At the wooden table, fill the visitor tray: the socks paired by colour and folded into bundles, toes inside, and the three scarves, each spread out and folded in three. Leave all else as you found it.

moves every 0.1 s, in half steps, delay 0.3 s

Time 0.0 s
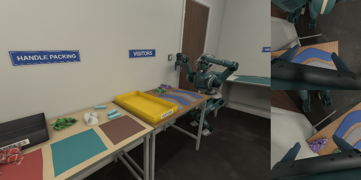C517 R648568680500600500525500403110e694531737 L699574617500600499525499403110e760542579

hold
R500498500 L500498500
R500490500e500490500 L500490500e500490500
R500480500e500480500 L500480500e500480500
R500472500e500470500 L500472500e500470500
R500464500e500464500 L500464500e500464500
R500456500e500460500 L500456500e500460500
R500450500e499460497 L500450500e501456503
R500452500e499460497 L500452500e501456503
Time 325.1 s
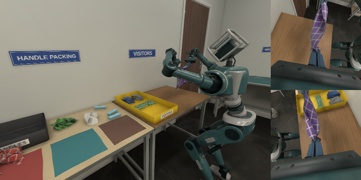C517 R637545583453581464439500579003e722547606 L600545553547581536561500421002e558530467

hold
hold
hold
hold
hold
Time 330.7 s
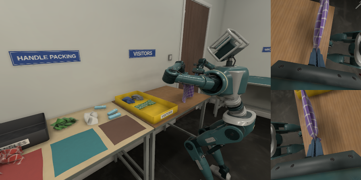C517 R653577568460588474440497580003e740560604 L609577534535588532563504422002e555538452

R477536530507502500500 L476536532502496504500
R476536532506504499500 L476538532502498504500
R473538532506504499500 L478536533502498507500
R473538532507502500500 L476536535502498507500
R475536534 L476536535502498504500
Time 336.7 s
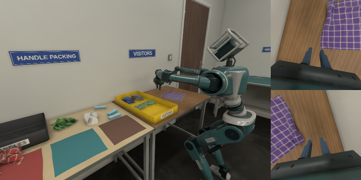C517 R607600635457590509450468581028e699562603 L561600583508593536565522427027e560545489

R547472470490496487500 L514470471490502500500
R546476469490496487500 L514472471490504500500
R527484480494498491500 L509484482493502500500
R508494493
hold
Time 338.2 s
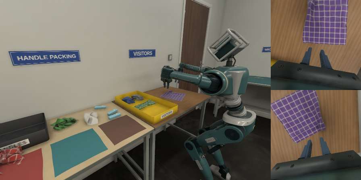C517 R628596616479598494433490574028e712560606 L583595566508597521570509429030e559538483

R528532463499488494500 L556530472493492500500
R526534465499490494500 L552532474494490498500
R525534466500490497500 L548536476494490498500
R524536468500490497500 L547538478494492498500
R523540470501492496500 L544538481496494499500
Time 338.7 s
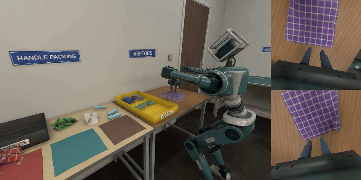C517 R637605604487599491424496565028e718564606 L601605557507599515577504436030e560538486

R523540470502492497500 L540540483496494499500
R522542471503492500500 L538544483494492498500
R519542474503494500500 L535540486497492498500
R512526484 L520524493498496499500
R504508495500498500500 L507508498
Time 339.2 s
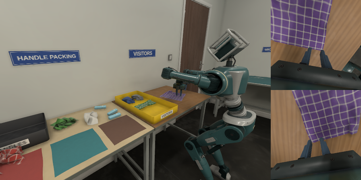C517 R644616596490599491419497558028e724569605 L613616552507599510582500442030e562542492

hold
R500500500
R500502500 L500502500
R500512500 L502512501
R500524500 L503524502
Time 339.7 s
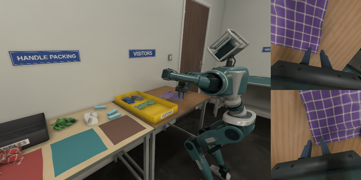C517 R645619594490599492418496557028e725570605 L615619552507599509583499444030e563544494

R500526500 L505526504e506506512
R500522500 L503520502
R500514500 L500512503
R499508502 L500508503
R496504502 L498508503
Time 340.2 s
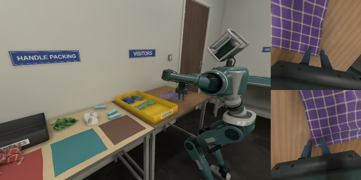C517 R646624594490599492418497556028e725572604 L616624552507599509583499444030e564545496

R494504505500500500493 L495508504498500499491
R490504507 L492508504
R490504507500500500490 L491508506500500500484
R490504507 L490508507
R492504507 L490508507
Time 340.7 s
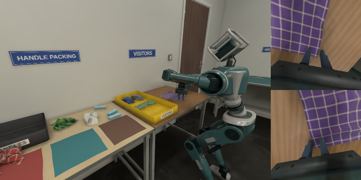C517 R645625594490599492418497556021e724573604 L615624553507599509583499444029e564546496

R495504504
L498508499
R499504502
R499504502500500500494 L498508499498500499493
R499504502500500500494 L498508499498500499493
R500504500500500500494 L498508499498500499494
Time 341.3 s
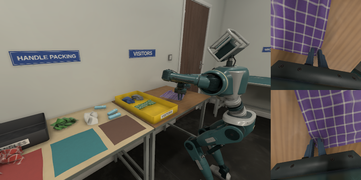C517 R643625595490599492417497556013e723573604 L614624554507599510583500444013e564546496

hold
hold
hold
hold
hold
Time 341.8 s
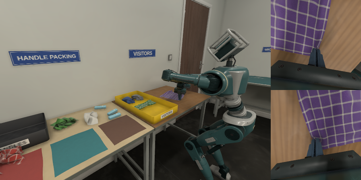C517 R643625595490599492417496556002e723573604 L613624554507599510583500444002e563546496

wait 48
R504500498498500496500 L505502494
R508496496496502495500 L508496489500502500500
R509494492498502496500 L508492489
R511494488498502496500 L508492489502502501500
R513496482498504499500 L506494485500504500500
R512498477500506500500 L504498481500506500500
R514500471500508500500 L504498475500508500500
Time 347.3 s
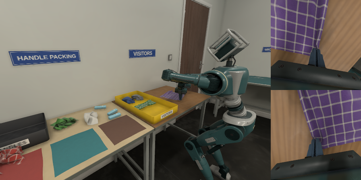C517 R645624594493599490418500557002e723572604 L615623552507599510582500443002e563545495

R516500465500510500500 L502500474500510500500
R518500463500510500500 L500500473500512500500
R516500462498510499500 L499500472500512500500
R514500461498512499500 L495500474500510500500
R512500461500512500500 L494502475500512500500
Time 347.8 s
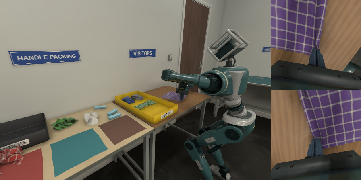C517 R649623585492599491423499564002e727573604 L616623546508599510577500436002e561544491

R509502462500512500500 L492502477497512500500
R509502462500514500500 L491500476497512500500
R510500460500512500500 L492500474500512500500
R510500460500510500500 L495500474500512500500
R510502460498510499500 L499500474500510500500
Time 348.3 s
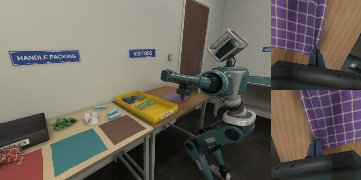C517 R652623574491599492432500573002e727574604 L614623538509599508568500427002e559544486

R514502461498508499500 L502502474500508500500
R516502462500506500500 L506502472500506500500
R515502464500506500500 L509502472500506500500e500494493
R510500477 L506500482
L502500494
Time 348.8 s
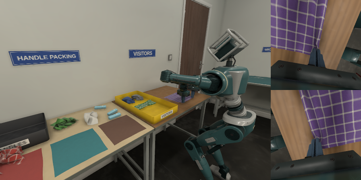C517 R655623564490599492438500578002e727577603 L615623531510599508563500422002e557545480

hold
hold
R495478506 L496478505
R492458511 L492456511497500500500
R489458514495498494500 L486456515494502498500
R488468516488498489500 L487468518488502493500
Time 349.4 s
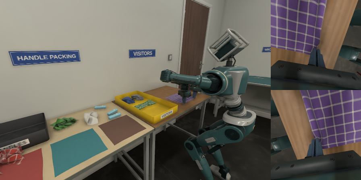C517 R657623561490599492439500579002e726576603 L616622529510599508561500421002e557543479

R486474519482498487500 L484476521482502487500
R484480521479496484500 L484480521479504484500
R482484524479496484500 L483486522479504484500
R479488524479496484500 L482490527478504486500
R481492526479498484500 L482492527476504485500
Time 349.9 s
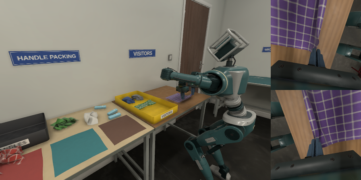C517 R653613566500598480438516577002e721572604 L612612534519598495559485421002e558541480

R482496524478498483500e470494500 L481494526478502483500
R482500524478496483500e467486500 L482500524479502484500
R482502524479496484500e463482500 L484502525479504484500
R483506522479496484500e464482498 L484506525479504484500
R482510524479496484500e458480496 L482510524479504484500
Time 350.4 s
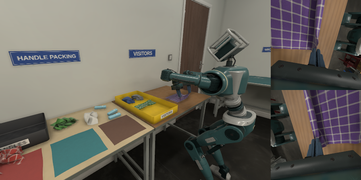C517 R648611572515591462440539570002e712570604 L607610541533592477553462424002e560545488

R478516529479496484500e446482492 L480518527476504485500
R478522529482498484500e444488488 L479522532478502486500
R486516519489498492495e464494491 L487516520489502492500
Re487496498
hold
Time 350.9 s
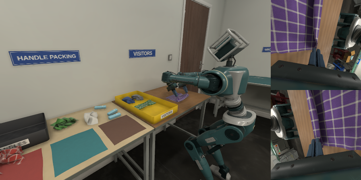C517 R642614579530578445445561558002e699566602 L602613548545578457543439433002e566553501

hold
hold
hold
hold
hold
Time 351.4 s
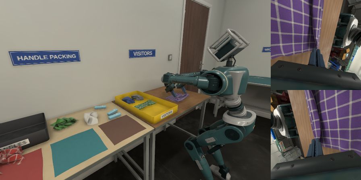C517 R641615581532576444446564555002e697565602 L600614549546576455541436434002e567554502

R505504494500500500510 L499502502500500500508
R508506489500500500514 L498504503500500500514
R507506490 L498506503
R504504495501502498517 L496506505500500500505
R498506503504502501500 L493508510503498502500
R492506511508500506513 L490508513508498506500
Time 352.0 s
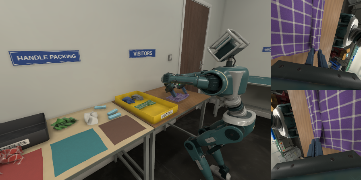C517 R642616579532576444446563555002e699566602 L600615550546576455541436434016e567554503

R486504519513502512500 L488508516514498511500
R481502526518504513500 L487506518518498513500
R478500529519504514500 L484502521521496516500
R474500531521502516500 L482500524522496514503
R475498534522502517500 L482496524522496514500
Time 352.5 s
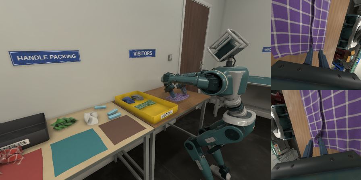C517 R640617583525583451444554562020e700565603 L597617553541583463546446430019e567553502

R476496532522504517504 L484494525522496517505
R480492530519504514500 L485492524521498516500e496472489
R482486527516502512503 L483488522516498512503e497476490
R485482524516502512500 L484484521514498511500
R487480520514502511500 L484482521514498511500
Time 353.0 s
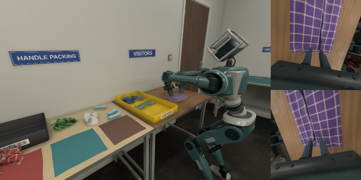C517 R633616592509595469439530573026e702561604 L592615560527595484555471422027e565547498

R489482522514502511500 L486484522514498511500
R488488523514502511500 L484488521514498511500
R488496523513502510500 L484496521513498510500
R488500523513504510503 L483502522514496508503
R485506524513504512500 L483506522516496509500
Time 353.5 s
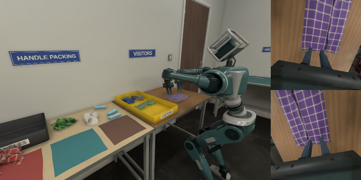C517 R629612598500598481438515577026e704557604 L588611565518598495559485421027e564543496

R486508522514502511500 L484508521514498511500
R492506514 L492504514
R498500506503500502500 L498502506503500502500
hold
hold
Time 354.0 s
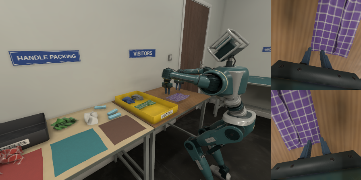C517 R626613603491599492439501579029e706557605 L584613571510599507561499421030e564543496

hold
hold
R501518506498500499500 L498518503500500500497
R500536513495500496497 L496536509
R500540513 L496540512
R501532508498500499500 L498532509502500501500
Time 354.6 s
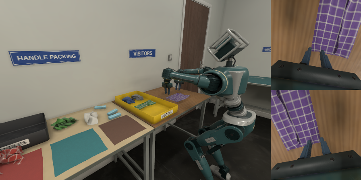C517 R626615604491599492439501579029e706558605 L583615571509599507561500421027e564544496

R500524503 L500524503
R500522500 L500520500
R500518500 L500518500
R500516500 L500516500
R500512500 L500510500
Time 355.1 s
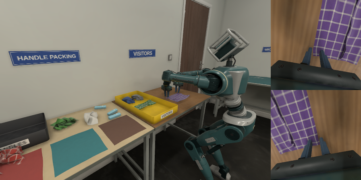C517 R626623606492599490439503579026e705562604 L583623573509599508561501421027e564548498

R500508500 L500508500
R501504498498500499500 L501508498
R504504495498500499494 L504508495500500500493
R505504494 L505508494
R508504493500500500490 L504508491500500500490
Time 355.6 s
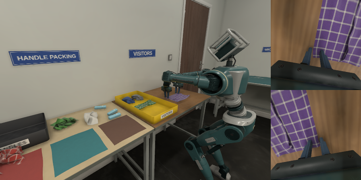C517 R626625606492599490439503579026e704563604 L583624573509599508561501421026e565549498

R508504493 L504508491
R506504492 L504508491
R505504494
hold
hold
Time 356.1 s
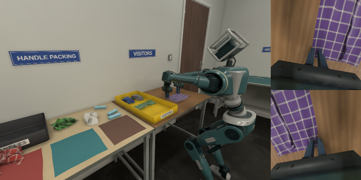C517 R628625603492599490439503579013e706563604 L584624571509599508561501421013e564549497

R502504501500500500494 L500508497498500499494
R502504501500500500494 L500508497498500499494
R502504501498500499495
L500508500500500500495
hold
hold
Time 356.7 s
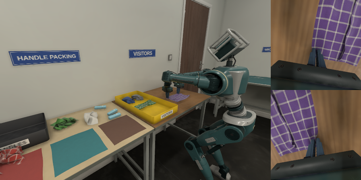C517 R628625603492599490438503579002e706563604 L585624570509599508561501421004e564549497

hold
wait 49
L497500500497500498500
L497492500494500495500
L499488502494500495500
L500488503495502496510
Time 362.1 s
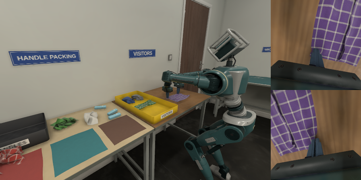C517 R628625603492599489438504579002e706563605 L584624570509599507561500421000e564549497

L496492505497502498507
L496496505498500499510
L496500505
L495500506502500501524
L494500508
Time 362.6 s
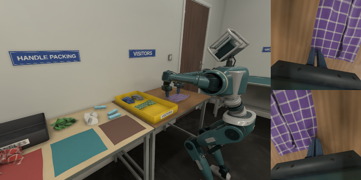C517 R628625603493599489438504579002e706563604 L584622571513599503561495421005e565549499

L494500508500500500500
L496500505
hold
hold
L499508502
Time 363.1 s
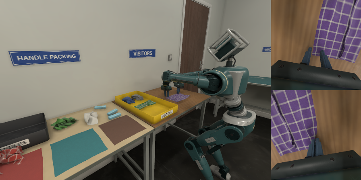C517 R628625603493599489438504579002e706563604 L583622573512599503561495421029e565549500

L499516504
L499516504
L499512502
L500510500
L500508500e502496501
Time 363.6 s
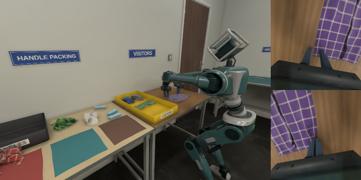C517 R628625603493599489438504579002e706563604 L582624573512599503560495421029e566550500

L501508498
R500504500500500500500 L504508495498500499492
L506508492
L510508487498500499489
L510508487
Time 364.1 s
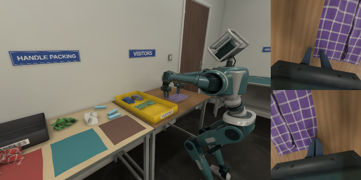C517 R628625603492599490438504579002e706563605 L582624573512599504561496421024e566550500

L507508490498500499493
L503508492498500499494
L501508496
L500508497500500500495
hold
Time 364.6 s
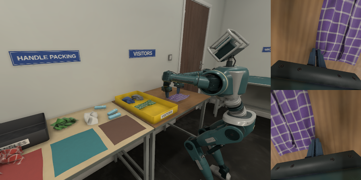C517 R628625603492599490438503579002e706563605 L584624571512599504561495421004e565549499

hold
hold
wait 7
R503488500 L500488497
R505470496502500501500 L501470496502500501500
R505460494505500504500 L501458496505498504500
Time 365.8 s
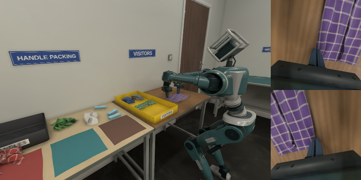C517 R628625603492599490438503579002e706563605 L584624571512599504561496421002e565549499

R507462490506502505500 L504458495508498506500
R510466487510502507500e526476505 L507460490511498508500
R513468482514502511500 L512462481514498511500
R516472479519504514500 L516468475519498514500
R520478477521504516500 L520474470522496517500
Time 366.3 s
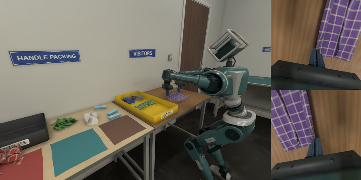C517 R629617602489599494439499579002e711558606 L585616570509599509562501421002e563543494

R521482476522504517500 L522480467524496518500
R522488471524504518500 L522486467524496518500
R522494471524504518500 L522490467522496517500
R523496472525504516500 L522494467524496518500
R523500472527504518500 L521500468524496518500e502492491
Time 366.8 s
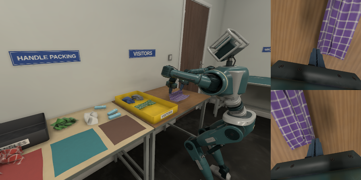C517 R635610595473595516444471578002e722555607 L591608562491595530561529427002e560535484

R520504473526504519500 L521504468524496518500e503496500
R521508476524504518500 L520508470524496518500
R520510477522504517500 L519510474522496517500
R517510478519504514500 L518512476519496514500
R516512479514502511500 L517512478516496512500
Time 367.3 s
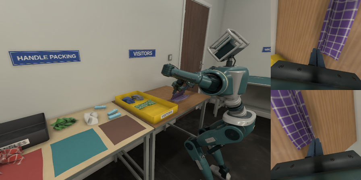C517 R640610588459584536454447571002e727558606 L597607554475584549557553437001e560534481

R514516481511502508500e491516498 L514516478513498510500
R514516485510502507500 L514518481510498507500
R507510490 L507512488505498504500
R502504497503500500500
hold
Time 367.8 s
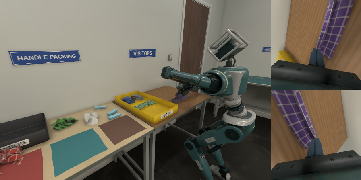C517 R645613582450572549463432563002e726564606 L602611548464571560550569448001e560541488

hold
R502500501 L500500500
hold
R502502501500500500508 L500502500500500500510
R503504500 L501506498498500499509
R502506497498500499511 L502510497498500499513
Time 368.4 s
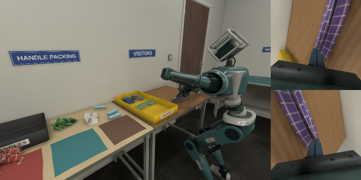C517 R645614581450570550463430561002e725564606 L603612547464570561550570449001e560541488

R502508494495500496500 L502510497497500498500
R503508492494500495503 L504512495494502495506
R508510489490498493500 L507512490490502493500
R512510484486498489500 L511512486486502489500
R513508482482498487500 L513510482482504487500e500486487
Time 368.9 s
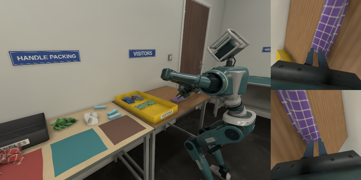C517 R646615580451573548462433563019e725565606 L603614547465573559551567447018e560542488

R516506479481496486500 L514508478480504487500e500480487
R518502476478496483500 L518504473476504485500e498482483
R520500473476496482503 L520500473476504482504e498482483
R519500474474496481500 L518500473474504481500
R517492480474496481506 L514494478473504482509
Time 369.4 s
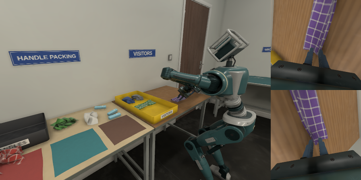C517 R650617575461586534452450572019e727562606 L607617541477586546557550435018e560539485

R514480488474496481500 L509480482473504482500
R513466492476496482508 L502468487475502484508
R510456497479496484500 L498460489479502484500
R506454499481498486507 L498458496482504487507
R500460503484498488500 L496462502484502488500
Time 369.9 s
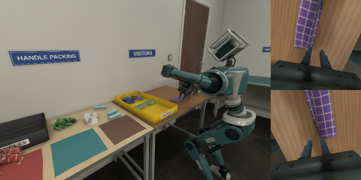C517 R655613570476597511443477579035e730557606 L611613536495597525562523425035e559533479

R493466510487498490509 L493466510486502489508
R488470516489498492500 L488468516489502492500
R483470522492498491509 L483470522489502494509
R478472529492498494500 L478474529491500496500
R481478526495500496500e487486500 L481480526495500496500
